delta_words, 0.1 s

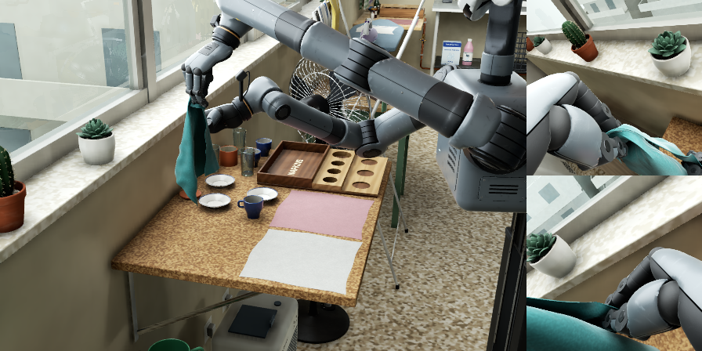R -170 524 1475, -45 40 -80, -78 25 57, 0, tips 17 41 125, 24 51 125, 6 54 125, -13 48 121. L -149 403 1413, -7 100 6, 74 1 67, 0, tips 16 -40 124, 24 -50 125, 6 -45 123, -13 -48 121. Base. Camera 794, 0 39 92, 100 0 0

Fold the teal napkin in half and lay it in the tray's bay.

Rt505537481i498479490m500487494r500500500 L right 0 tipaway 0t506465482i498521490m500508495r500500500
